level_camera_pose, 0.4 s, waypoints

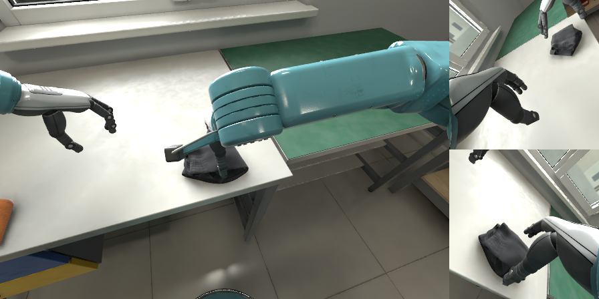R -14 325 252, 0 100 0, -21 0 98, 96, tips 15 -12 123, 21 105 125, 4 106 125. L -283 300 271, 0 100 0, -63 0 -78, 57, tips 15 -11 125, 21 -83 125, 4 -83 125. Base. Head 0 52. Camera 1192, 0 79 62, 100 0 0
R496581313500600500479500598096t500500500i500500500m500500500 L429575318500600500437500422057t500500500i500500500m500500500 B500500500 E500500

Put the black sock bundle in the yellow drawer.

R495582313500600500479501598096i500501500 B500501500
